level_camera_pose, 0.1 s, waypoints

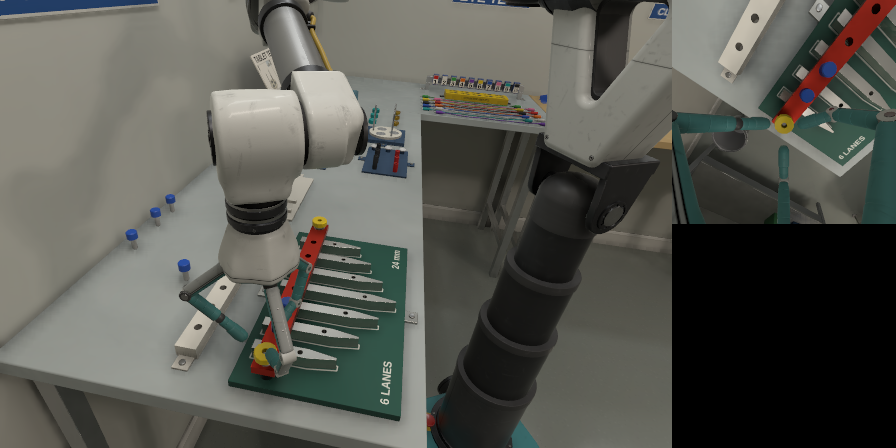R -65 414 333, 0 100 0, 100 0 -5, 40, tips 0 -27 167, 23 13 167, -23 13 167. Base. Camera 473, 4 54 84, 100 -7 0
R484604333500600500600500495040t500500500i500500500m500500500 B500500500

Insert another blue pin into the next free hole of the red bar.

R484610333500600499600500494040 B500499500
